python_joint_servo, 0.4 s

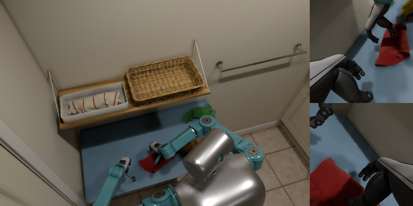R joints 88 -5 -92 99 39 -96 94, 448 120 48, -1 0 -100, 99 13 -1, 57, tips 15 11 124, 22 83 125, 4 83 125. L joints 59 95 -57 135 76 -44 15, 418 316 87, 0 0 -100, -86 51 0, 44, tips 15 -18 124, 21 -76 125, 4 -76 125. Torso joints 203. Base. Camera -146 358 1386, 56 -24 -79, -43 -90 -3
right.servo_j([1.533, -0.090, -1.600, 1.724, 0.672, -1.668, 1.641])
right.gripper.move(0.057)
right.move_thumb(0.015, 0.011, 0.124)
right.move_index(0.022, 0.083, 0.125)
right.move_middle(0.004, 0.083, 0.125)
left.servo_j([1.028, 1.650, -0.988, 2.349, 1.324, -0.765, 0.261])
left.gripper.move(0.044)
left.move_thumb(0.015, -0.018, 0.124)
left.move_index(0.021, -0.076, 0.125)
left.move_middle(0.004, -0.076, 0.125)
torso.move(0.203)
base.move(0.000, 0.000, 0.000)

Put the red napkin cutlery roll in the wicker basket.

right.servo_j([1.514, -0.092, -1.621, 1.715, 0.642, -1.658, 1.658])
right.move_index(0.021, 0.082, 0.125)
right.move_middle(0.004, 0.082, 0.125)
